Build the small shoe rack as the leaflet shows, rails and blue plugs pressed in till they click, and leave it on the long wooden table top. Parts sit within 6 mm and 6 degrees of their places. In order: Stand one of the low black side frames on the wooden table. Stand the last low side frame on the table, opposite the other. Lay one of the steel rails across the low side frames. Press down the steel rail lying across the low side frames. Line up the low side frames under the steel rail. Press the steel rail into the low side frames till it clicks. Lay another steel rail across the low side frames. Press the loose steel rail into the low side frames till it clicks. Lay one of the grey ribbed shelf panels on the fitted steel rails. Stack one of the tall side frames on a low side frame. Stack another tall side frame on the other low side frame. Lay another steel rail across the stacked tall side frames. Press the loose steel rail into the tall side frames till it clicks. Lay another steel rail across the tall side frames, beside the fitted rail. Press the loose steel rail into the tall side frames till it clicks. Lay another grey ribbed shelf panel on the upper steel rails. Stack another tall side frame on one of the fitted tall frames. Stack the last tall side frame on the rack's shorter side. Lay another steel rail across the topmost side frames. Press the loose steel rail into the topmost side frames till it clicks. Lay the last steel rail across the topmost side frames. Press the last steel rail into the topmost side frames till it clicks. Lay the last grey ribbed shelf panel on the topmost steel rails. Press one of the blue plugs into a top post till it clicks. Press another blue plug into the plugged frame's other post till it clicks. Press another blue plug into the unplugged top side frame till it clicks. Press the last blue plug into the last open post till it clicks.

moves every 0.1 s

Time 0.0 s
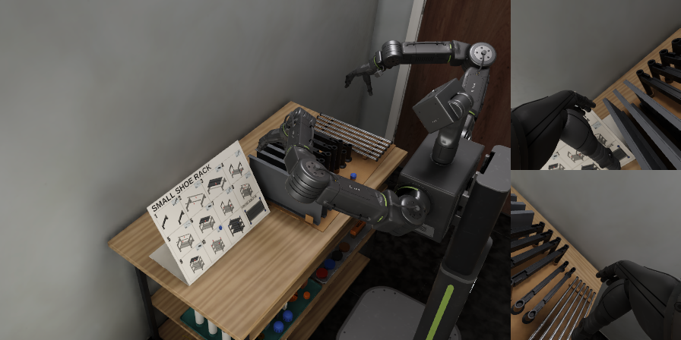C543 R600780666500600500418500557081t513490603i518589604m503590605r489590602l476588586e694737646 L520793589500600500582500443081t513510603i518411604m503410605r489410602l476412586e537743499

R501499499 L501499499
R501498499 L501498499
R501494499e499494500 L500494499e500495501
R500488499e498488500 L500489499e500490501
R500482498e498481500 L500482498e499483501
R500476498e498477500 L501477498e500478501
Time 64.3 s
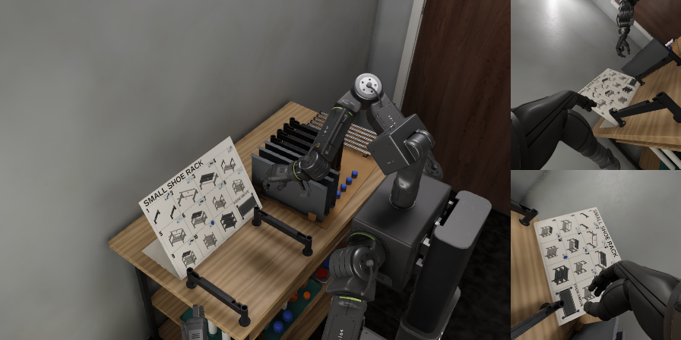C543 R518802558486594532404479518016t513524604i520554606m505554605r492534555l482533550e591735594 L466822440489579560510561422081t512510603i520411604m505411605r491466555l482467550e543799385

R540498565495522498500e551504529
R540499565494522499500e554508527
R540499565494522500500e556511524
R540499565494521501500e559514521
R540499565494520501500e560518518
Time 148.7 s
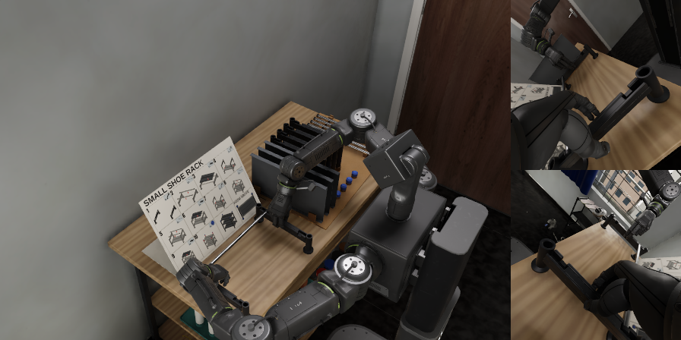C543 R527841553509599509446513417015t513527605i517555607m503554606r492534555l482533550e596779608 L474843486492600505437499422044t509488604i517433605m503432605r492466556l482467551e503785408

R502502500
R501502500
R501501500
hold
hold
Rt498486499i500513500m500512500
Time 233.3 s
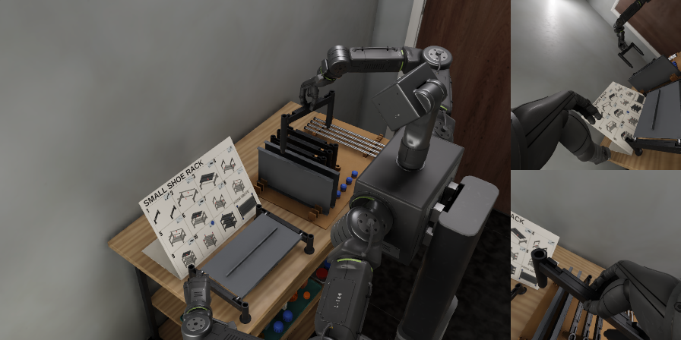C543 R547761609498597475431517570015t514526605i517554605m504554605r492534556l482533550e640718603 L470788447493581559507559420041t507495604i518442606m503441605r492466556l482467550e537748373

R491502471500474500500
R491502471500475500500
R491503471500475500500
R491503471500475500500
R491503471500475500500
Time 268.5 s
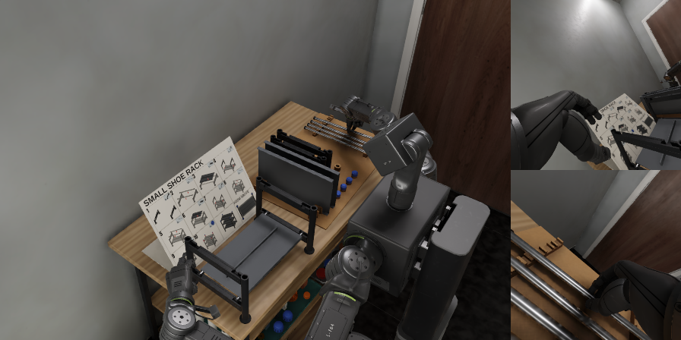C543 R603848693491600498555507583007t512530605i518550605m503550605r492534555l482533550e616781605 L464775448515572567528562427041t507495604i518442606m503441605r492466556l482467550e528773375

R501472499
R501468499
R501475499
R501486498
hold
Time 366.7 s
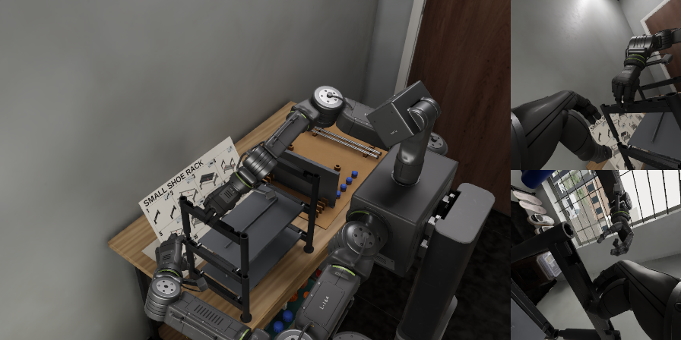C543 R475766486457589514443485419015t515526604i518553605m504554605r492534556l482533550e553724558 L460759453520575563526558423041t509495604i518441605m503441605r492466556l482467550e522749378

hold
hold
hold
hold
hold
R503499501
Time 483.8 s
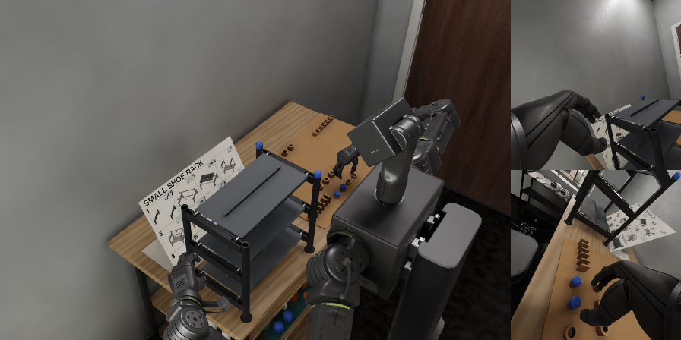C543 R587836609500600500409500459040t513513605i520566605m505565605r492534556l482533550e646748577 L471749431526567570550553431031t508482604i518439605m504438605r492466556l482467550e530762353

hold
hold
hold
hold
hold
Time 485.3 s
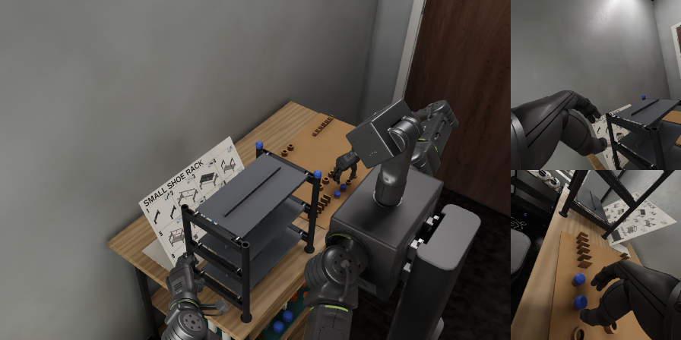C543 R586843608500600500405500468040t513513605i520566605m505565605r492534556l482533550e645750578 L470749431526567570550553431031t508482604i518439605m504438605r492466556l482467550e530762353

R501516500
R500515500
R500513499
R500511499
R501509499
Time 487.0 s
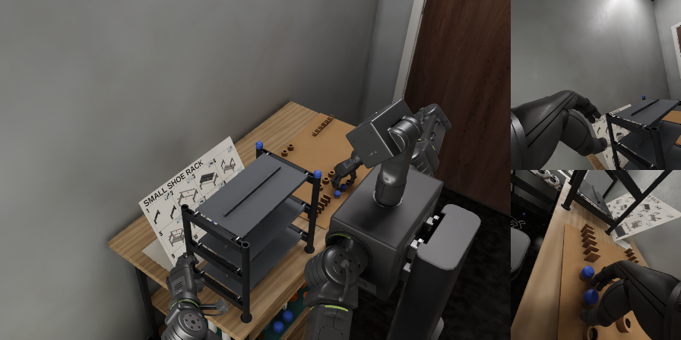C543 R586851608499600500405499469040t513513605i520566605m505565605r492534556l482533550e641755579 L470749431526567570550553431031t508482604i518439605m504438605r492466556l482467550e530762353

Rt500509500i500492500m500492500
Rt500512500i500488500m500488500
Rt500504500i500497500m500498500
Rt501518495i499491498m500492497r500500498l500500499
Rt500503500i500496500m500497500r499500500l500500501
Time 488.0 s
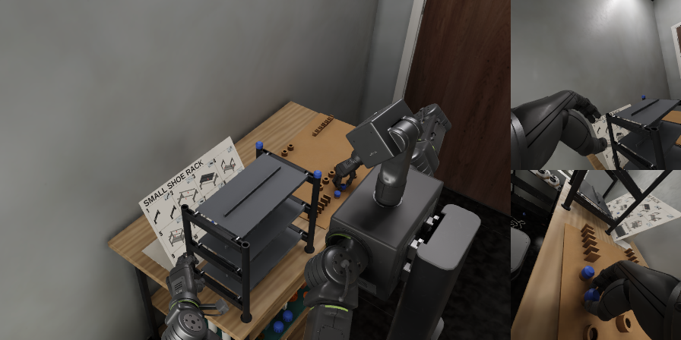C543 R586851608500600500405499469015t513527604i520555605m504554604r492534552l482533548e641755579 L470749431526567570550553431031t508482604i518439605m504438605r492466556l482467550e530762353

Rt503528487i498483494r500500498
Rt502525489i498485495m501487495r500500498l500500498
Rt502521492i498487496m501489496r500500498l500500498
Rt501518494i499489497m501491497r500500498
R501497500t501514495i499491497m501493497r500501498l500501498
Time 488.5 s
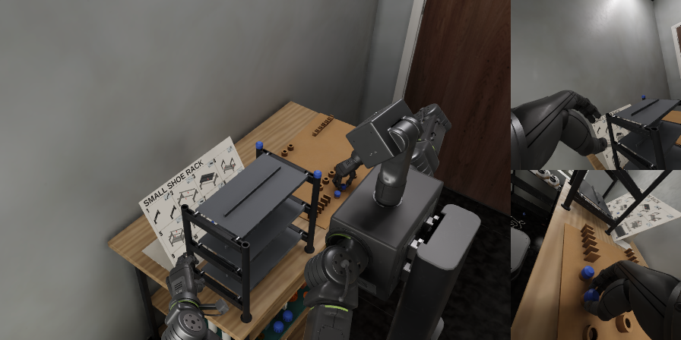C543 R586851608499600500405499469016t513526604i520554605m505554605r492533549l482533545e641755579 L470749431526567570550553431031t508482604i518439605m504438605r492466556l482467550e530762353

R501493500t500512496i499492498m501494498
R501488500t500511497i499493498m500495498
R500483499t501513496m500494498r500501499l500501499
R500478499t502515495i499492498m500493498
R500473499t502516495
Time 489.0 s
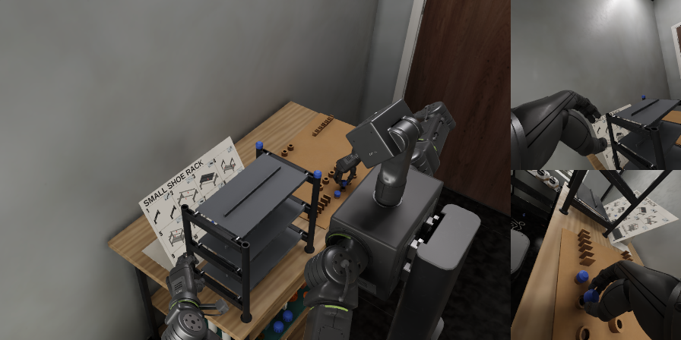C543 R586845608500600500405500469017t512525604i520554605m506555605r492535548l482535543e643752578 L470749431526567570550553431031t508482604i518439605m504438605r492466556l482467550e530762353

R501476500t502517494i498492497m499492497r499501499
R501484500i498491497
Ri498492497
Rt502518494i499491497
Rt502519493i499490497m500491496
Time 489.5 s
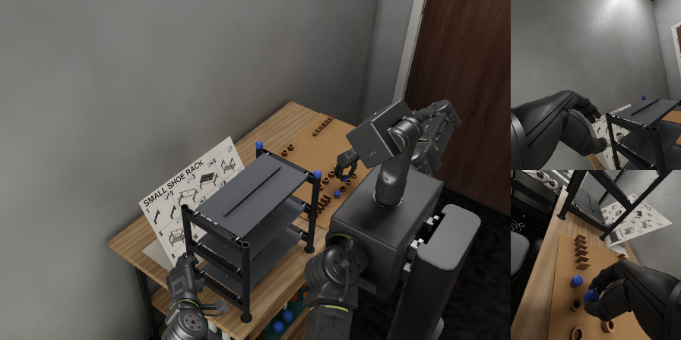C543 R586840608500600500405499469016t512525604i520554605m505554605r491536547l482535543e646749577 L470749431526567570550553431031t508482604i518439605m504438605r492466556l482467550e530762353

Rt503520493
R500495499
R500476499500499500500t503519493
R500453500
R500436499t502518494
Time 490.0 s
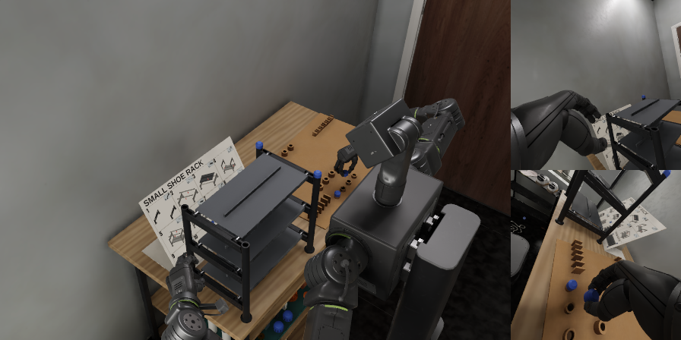C543 R586830609499600500405499468016t513525604i521554605m505554605r491536547l482535543e649747575 L470749431526567570550553431031t508482604i518439605m504438605r492466556l482467550e530762353

R499431498500499500500
R496430495
R492431493t501517494i498491497m500492497
R487433489500499501500t501516495e514493489
R481435484m500493497
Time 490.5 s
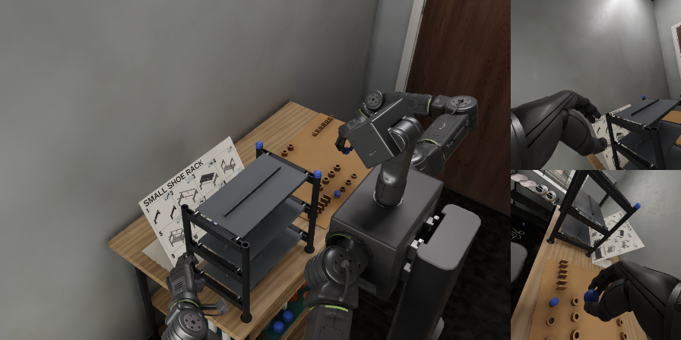C543 R583802606499600501406499467016t513525604i520554605m505554605r491536547l482535543e657740569 L470749431526567570550553431031t508482604i518439605m504438605r492466556l482467550e530762353

R475438479
R469442474499499500500
R464448470
R459454467t502517494
R455460464499499501500
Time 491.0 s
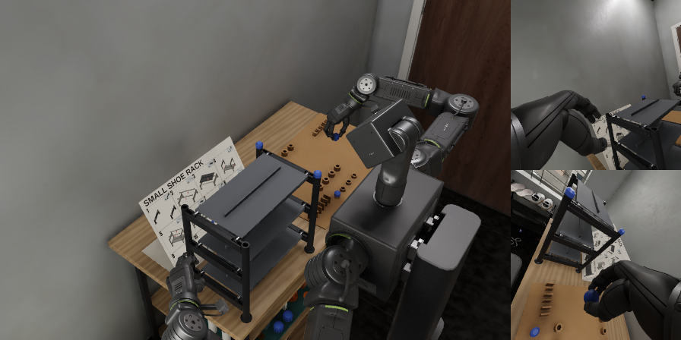C543 R569779594499600500406500466016t513525604i520554605m505554605r491536547l482535543e656739570 L470749431526567570550553431031t508482604i518439605m504438605r492466556l482467550e530762353

R453465462
R451470460t502519494i498490497m500492497
R450474459500499501500t502520493m500491496
R449477458
R448480457500499501500
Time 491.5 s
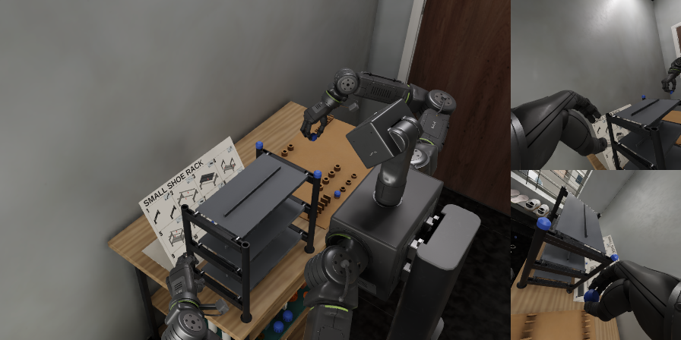C543 R547767578499600500406499465016t513525604i519554605m505554605r491536547l482535543e642742580 L470749431526567570550553431031t508482604i518439605m504438605r492466556l482467550e530762353

R447484456t502518494m500492497e445502521 Le500500500
R447487456500499501500
R447489456
R447491456500499501500
R447493455
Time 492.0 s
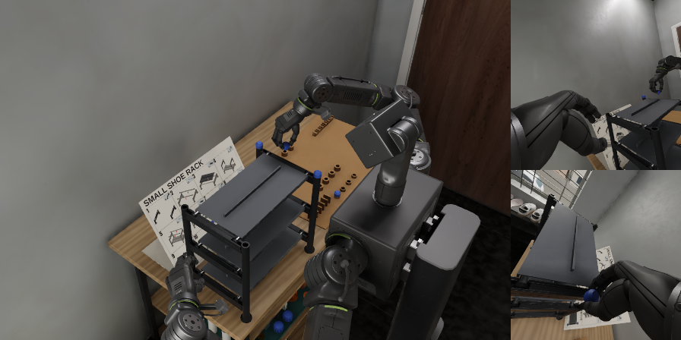C543 R524762560499600501407499464016t513525604i519554605m505554605r491536547l482535543e616743587 L470749431526567570550553431031t508482604i518439605m504438605r492466556l482467550e530762353

R447494455500499501500
R446495456e436487495
R446495456500499502500e438481490
R447496456500499502500t502517494i499491497e439481485
R447496456e440486481
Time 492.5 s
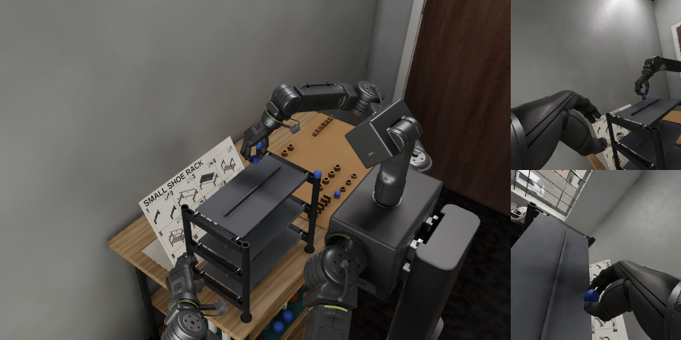C543 R501760541498600500407499463016t513525604i520554605m505554605r491536547l482535543e588738585 L470749430526567570550553431031t508482604i518439605m504438605r492466556l482467550e530762353

R447497456500499501500
R446497457
R447498457500499501500
R447499457500499502500
R447500457
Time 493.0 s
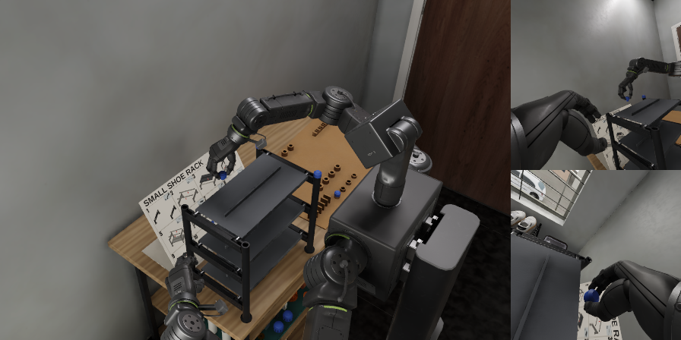C543 R477759522498600500408499461016t513525604i520554605m505554605r491536547l482535543e562734573 L470749430526567570550553431031t508482604i518439605m504438605r492466556l482467550e530762353

R447501457500499502500
R449503459e455496451
R453506462e461496451
R461510470
R471512478
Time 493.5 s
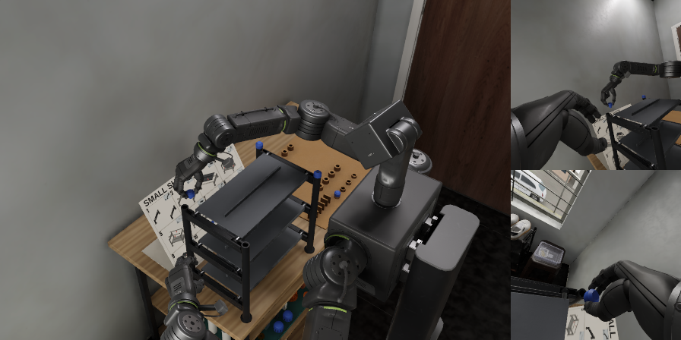C543 R456761506498600500408499460016t513525604i520554605m505554605r491536547l482535543e544733553 L470749430526567570550553431031t508482604i518439605m504438605r492466556l482467550e530762353

R483510488e488501480
hold
hold
hold
hold
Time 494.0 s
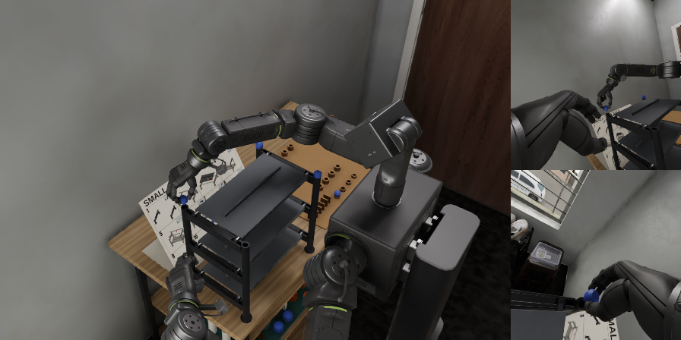C543 R453763504497600500408497461016t513525604i520554605m505554605r491536547l482535543e541733548 L470749431526567570550553431031t508482604i518439605m504438605r492466556l482467550e530762353

hold
hold
hold
R503499502
hold
hold
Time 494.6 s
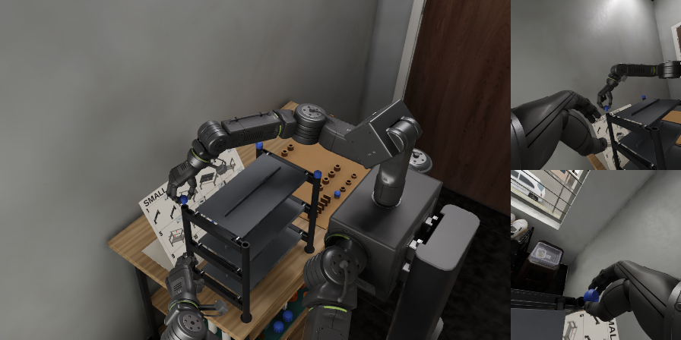C543 R453763504497600500408497461016t513525604i520554605m505554605r491536547l482535543e541733548 L470749430526567570550553431031t508482604i518439605m504438605r492466556l482467550e530762353

hold
hold
R502503500499499501500
R502507500
R502509501
R502508501
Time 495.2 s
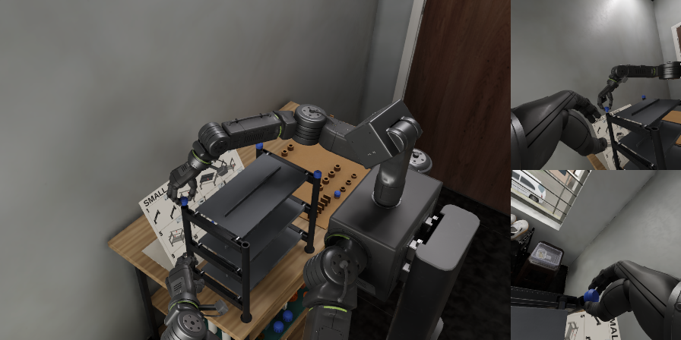C543 R453765504496600500409496460016t513525604i520554605m505554605r491536547l482535543e541734549 L470749430526567570550553431031t508482604i518439605m504438605r492466556l482467550e530762353

R502507500
R502505500
R502504500
R502503500
R502502500
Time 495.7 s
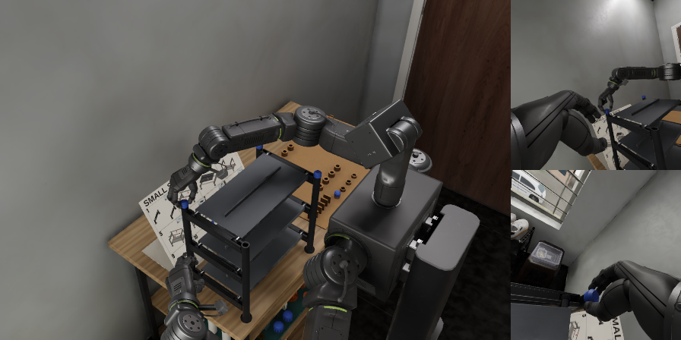C543 R453768504496600499408496460016t513525604i520554605m505554605r491536547l482535543e541736550 L470749430526567570550553431031t508482604i518439605m504438605r492466556l482467550e530762353

hold
hold
hold
R502502500
R502504500
R502506501
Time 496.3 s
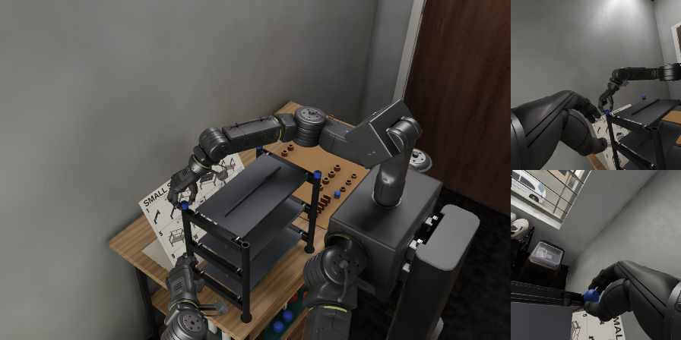C543 R453769504496600499408496460016t513525604i520554605m505554605r491536547l482535543e541736550 L470749430526567570550553431031t508482604i518439605m504438605r492466556l482467550e530762353

R502507500
R502508500
R502510500t503519494i498490497m500491496
Rt503520493i498489497m500490496
Rt503522492i498488496m500489496
R501505500t504523491
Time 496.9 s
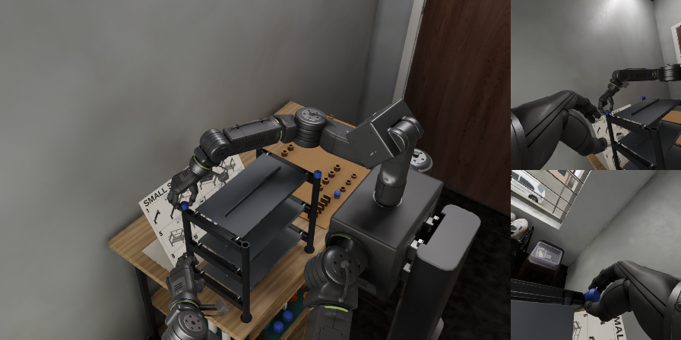C543 R454770504495600499408496460016t512526604i519554605m505554604r491536547l482535543e541737550 L470749430526567570550553431031t508482604i518439605m504438605r492466556l482467550e530762353

R501501500i498487496m500488496
R501499500t503524490i499487496
R501497500
R502496500t502523491m499489495
R502495500t502521492i498489496m499490496
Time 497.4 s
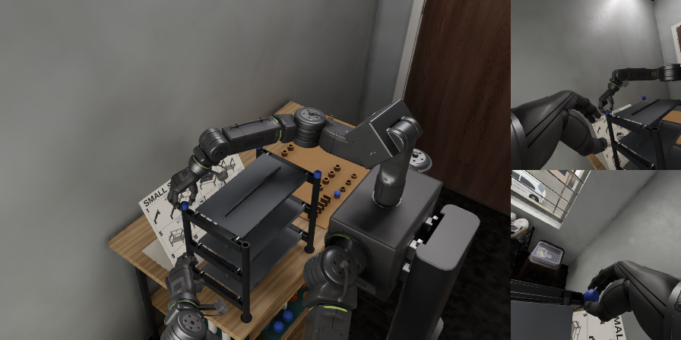C543 R453769504496600499408496460016t513525604i521553605m505554605r491536547l482535543e541737550 L470749431526567570550553431031t508482604i518439605m504438605r492466556l482467550e530762353

Rt501519493i498491497m499491496
Rt501517494i498492497m500493497
Rt501515495i498493498
Rt501514496m500494498
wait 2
R502500500t501515495i499493498
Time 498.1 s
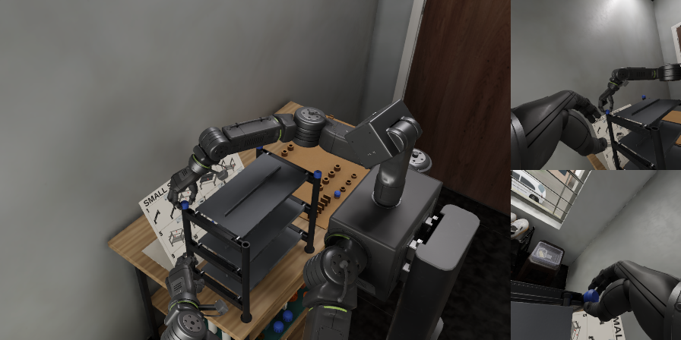C543 R453768504496600499409496460017t513524604i520553605m505554605r491536547l482535543e541736550 L470749430526567570550553431031t508482604i518439605m504438605r492466556l482467550e530762353

R502501500
R502502500
R502502500
Rt501517494i498492497m500493497
hold
R502500500t502517494m500492496
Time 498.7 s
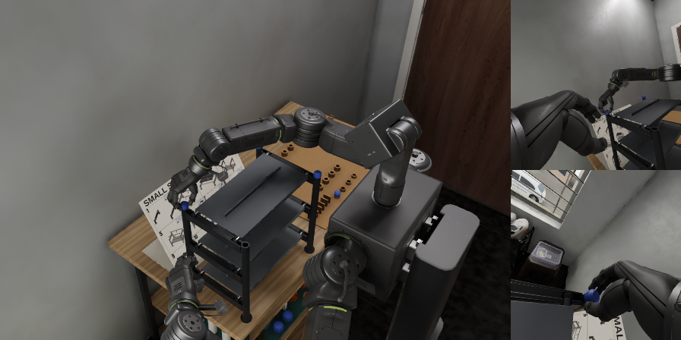C543 R453769504496600499408496460016t512525604i520554605m505554604r491536547l482535543e541737550 L470749430526567570550553431031t508482604i518439605m504438605r492466556l482467550e530762353

Rt502519493i499490497m500491496
Rt502521492i499489496m500490495
Rt503523491i498488496m500489495
Rt501512496i499494498m500494498
Rt500499500i499500500m500500501
Ri500501500m500501500
Rt500499500i500502500m500502500
Rt500499500i500502500m500502500
Rt500498500i500503500m500503500
Rt500491500i500508500m500509500r500500502l500499502
Rm500507500r500499503l501498503
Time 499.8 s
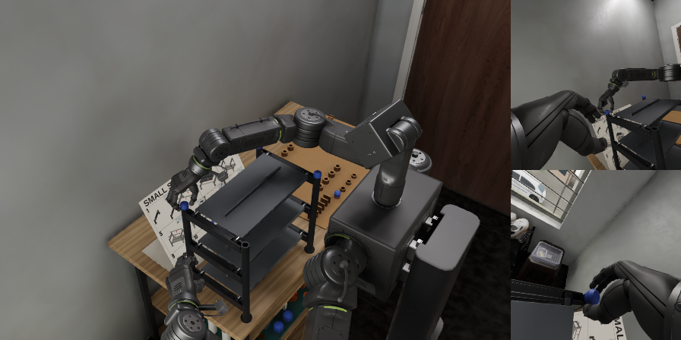C543 R453770504496600499409496460030t512519604i520561605m505562605r491536548l482534544e541737550 L470749430526567570550553431031t508482604i518439605m504438605r492466556l482467550e530762353

Ri500506500r500499506l500498504
Rr500499505l500499502
Rl500500501
Rl501500501
Rr500500502
Rl501500501
Rl500500501
Rl500500501
Rl500500501
Rl500500501
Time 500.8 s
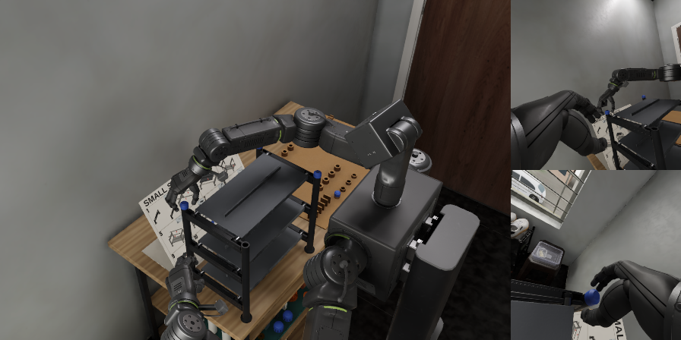C543 R453769504496600499408496460038t512514604i520564605m505564605r491534555l482533549e541737550 L470749430526567570550553431031t508482604i518439605m504438605r492466556l482467550e530762353

R503497501t500499500i500501500m500502500l500500501
R507484504 L500500498
R512470508m500501500l501500501 L498501496
R522464516e513481517
R531466523e522482527
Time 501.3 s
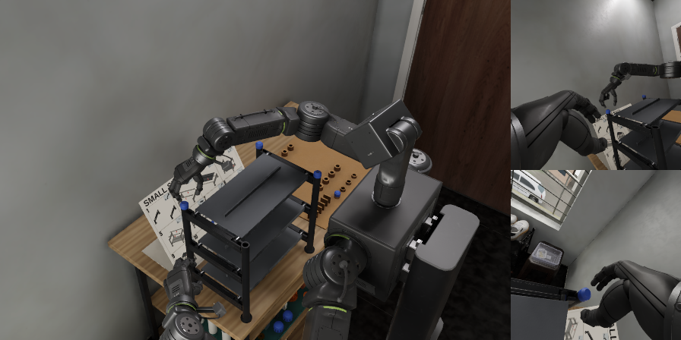C543 R458761507496600499408496460040t512513604i520565605m505566605r491534555l482533550e543734553 L469750429526567570550553431031t508482604i518439605m504438605r492466556l482467550e530762353

R542473531500499499500e530487536
R550479538e538493542
R556487542e545498545
R558492544500499499500
R559497543
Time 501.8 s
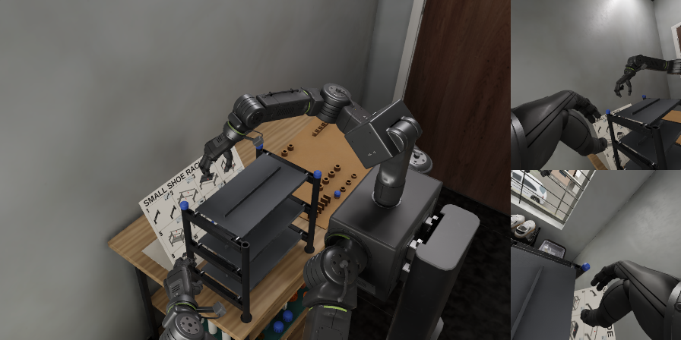C543 R479754523496600500409496459040t512513604i520565605m505566605r491534555l482533550e560730570 L469750430526567570550553431031t508482604i518439605m504438605r492466556l482467550e530762353

R558500543
R558503543500499498500
R558505544e560509528
R558506544500498498500
R558507544
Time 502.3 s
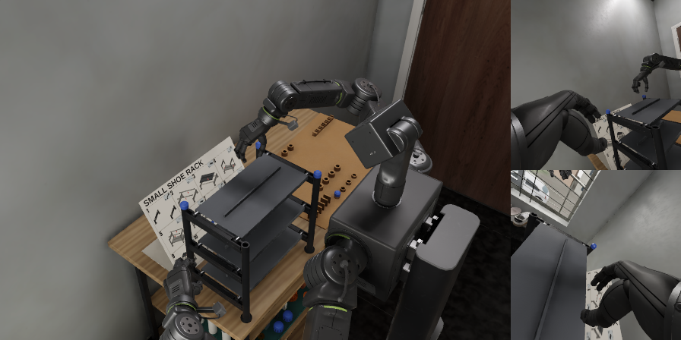C543 R502755541496600500409497458040t512513604i520565605m505566605r491534555l482533550e585734584 L469750429526567570550553431031t508482604i518439605m504438605r492466556l482467550e530762353

R559509543
R558510543
R558512543500499498500
R557513543
R557516543
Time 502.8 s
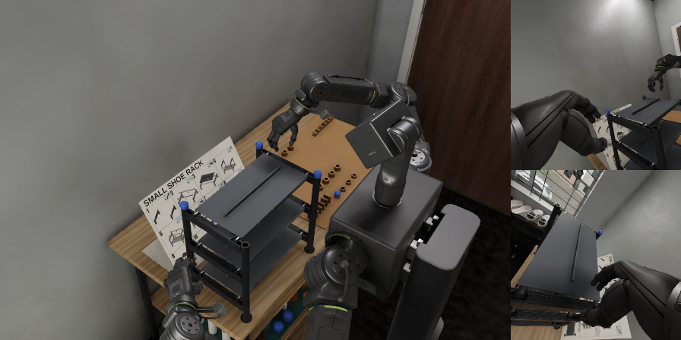C543 R526760559497600500410497457040t512513604i520565605m505566605r491534555l482533550e613740588 L469750429526567570550553431031t508482604i518439605m504438605r492466556l482467550e530762353

R557517543500499499500
R556520542
R555523541500499499500
R554527540
R553530539500499498500 L501499500500500499500
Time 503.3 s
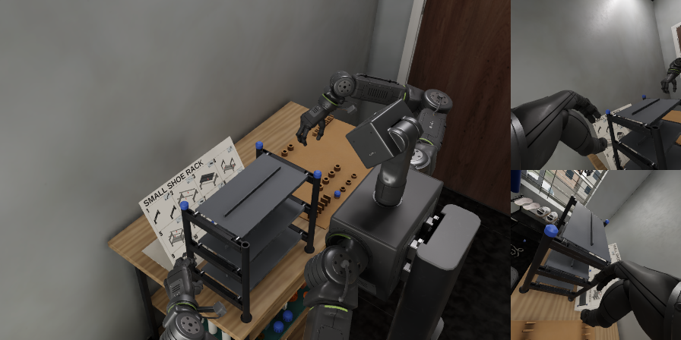C543 R549769576498600499410497456040t512513604i520565605m505566605r491534555l482533550e639742581 L469750430526567570550553431031t508482604i518439605m504438605r492466556l482467550e529762353

R551534537
R549538536501499499500
R545543534501499499500 L501500499
R542547531
R537552527501499499500e514501490
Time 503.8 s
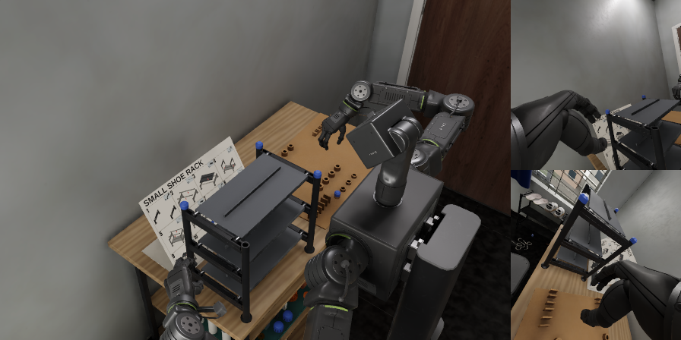C543 R569787591499600499411498454040t512513604i520565605m505566605r491534555l482533550e654740572 L470749429527566570550552431031t508482604i518439605m504438605r492466556l482467550e529762353

R533557524
R527561520501499499500
R522564516
R515567511
R511569507501499499500
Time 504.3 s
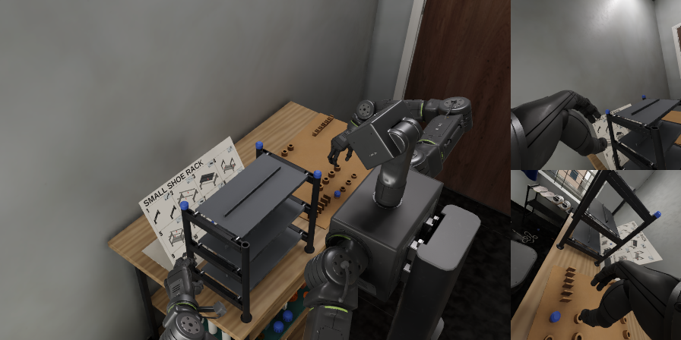C543 R579814598499600500412499453040t512513604i520565605m505566605r491534555l482533550e654742572 L470749430527566570550552431031t508482604i518439605m504438605r492466556l482467550e529762353

R506569503
R503567501
R501560500
R501550499e479515512
R500531499
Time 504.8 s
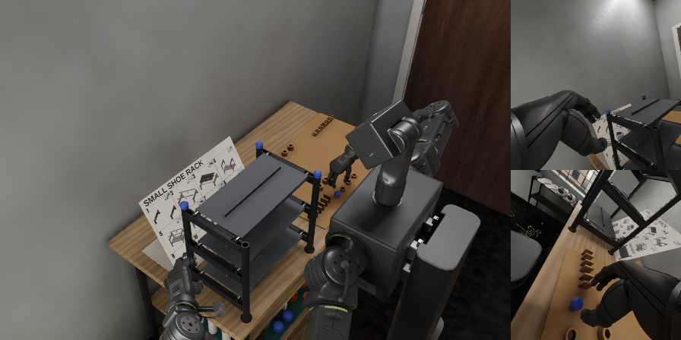C543 R580840599500600500412500453040t512513604i520565605m505566605r491534555l482533550e645750577 L469749430527566570550552431031t508482604i518439605m504438605r492466556l482467550e529762353

R500515499
hold
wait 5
R500499499
hold
hold
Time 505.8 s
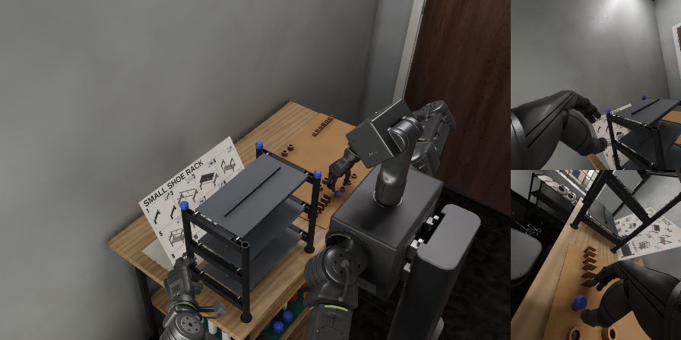C543 R579842599500600500412500453040t512513604i520565605m505566605r491534555l482533550e643751578 L470750430527566570550552431031t508482604i518439605m504438605r492466556l482467550e529761353

R500499499
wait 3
R501506500499499500500
R501513500
R501516500499499500500
R500515500
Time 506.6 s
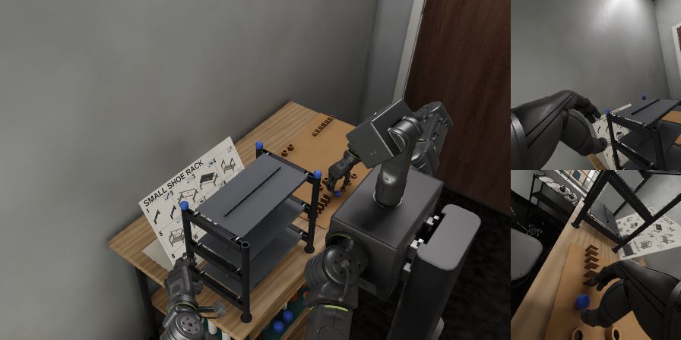C543 R579845599500600499412500452040t512513604i520565605m505566605r491534555l482533550e641752579 L470750430527566570550552431031t508482604i518439605m504438605r492466556l482467550e529762353

R501512500
R500511499
R501510499
R500508499
R501505500
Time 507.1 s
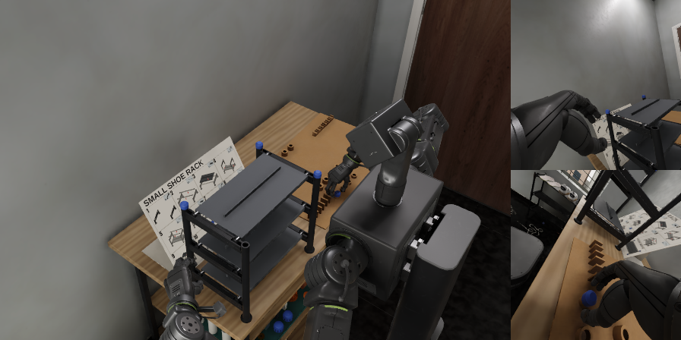C543 R579850599500600499412499452040t512513604i520565605m505566605r491534555l482533550e639755580 L470750430527566570550552431031t508482604i518439605m504438605r492466556l482467550e529761353

hold
hold
hold
Rt500503500i500497500m500498500
Rt500508500i500492500m500492500
Rt500512500i500488500m500488500
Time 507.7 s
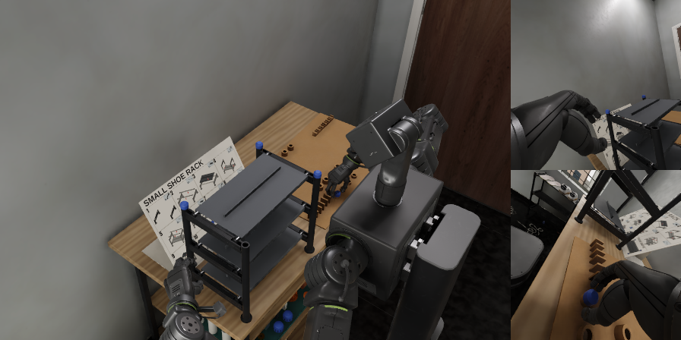C543 R580851599500600499412500452031t512517604i520561605m505561605r491534555l482533550e639755580 L470750430527566570550552431031t508482604i518439605m504438605r492466556l482467550e529761353

Rt500506500i500494500m500494500
Rt501511498i499495499m500496499r500500499l500500499
Rt503526490i498488496m500489495r500500498l500500498
Rt506539480i497479492m499481491
Rt506538478i497478491m499480490r500500498l501500498
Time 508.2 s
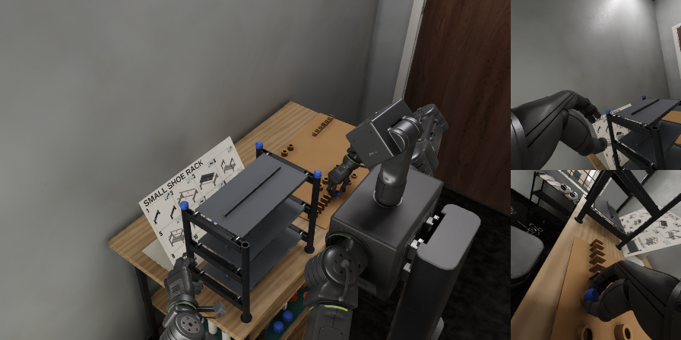C543 R580851599500600499412500452015t513527603i519555605m504554604r491534554l482533548e639755580 L470750430527566570550552431031t508482604i518439605m504438605r492466556l482467550e529761353

Rt505535480m500482491r500500498l501501498
Rt504530485i499480493m501485493r500500498
Rt502528487i502481493m500486494r500500498l500500498
R500500499t501526489i501485495m498487495r500500498l500500498
Rt500522491i500487496m500490496r500500498
